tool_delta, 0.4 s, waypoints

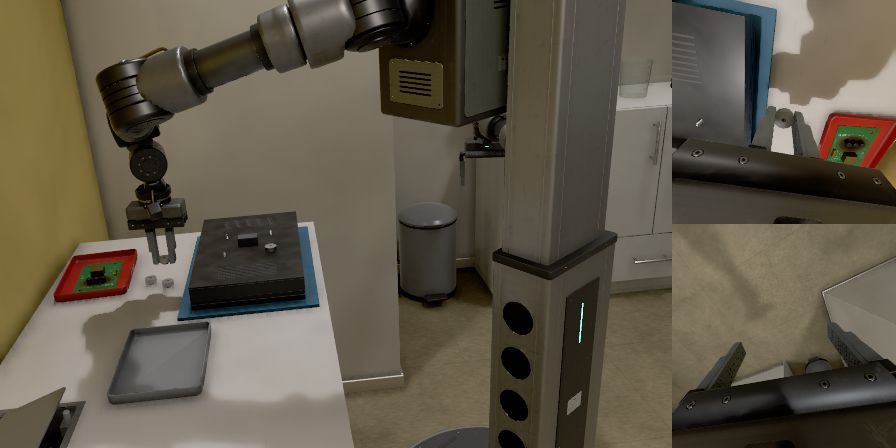R 385 619 1815, 0 100 0, -99 0 12, 110. L -391 557 1260, -1 100 0, -100 -1 -3, 23. Base. Camera 645, -2 37 93, 100 6 0

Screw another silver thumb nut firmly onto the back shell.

R499500501500500500500 L420445478500500444497 B500500501
